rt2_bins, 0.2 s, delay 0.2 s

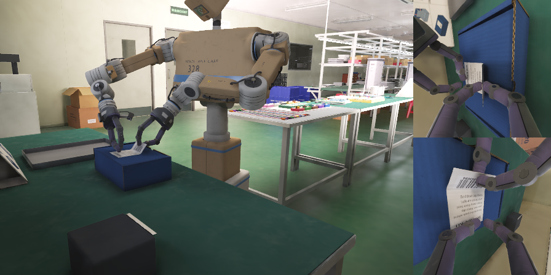R 545 -48 910, 29 65 -70, 19 68 71, 4, tips 0 -11 147, 0 10 146. L 467 -27 906, 64 -31 -70, -67 22 -71, 0, tips 0 7 144, 0 -5 145. Base. Camera 1168 697 1159, -82 -53 -23, -55 84 1

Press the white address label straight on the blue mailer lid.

0 128 128 124 128 128 130 246 128 128 128 128 128 128 128 128 128 128 128 128 255 128 128 128 128 128 128 128 128 128
